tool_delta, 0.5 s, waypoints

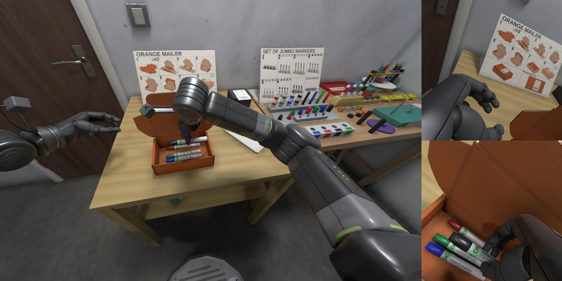R -72 366 362, 3 99 -10, -24 10 97, 12, tips 15 32 124, 23 59 125, 6 58 125, -10 42 56, -22 41 51. L -306 311 363, 78 47 41, 47 0 -88, 25, tips 14 -27 124, 24 -67 126, 6 -67 125, -10 -41 66, -21 -39 60. Base. Head -12 36. Camera 1268, 3 71 70, 100 -4 0

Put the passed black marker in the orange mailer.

R522508567500500502488t501515495i499492498m499493497r500500500l500500500 L500500501500500500499t500501500i500500500m500501500r500500499l501500499 B500500500 E500500
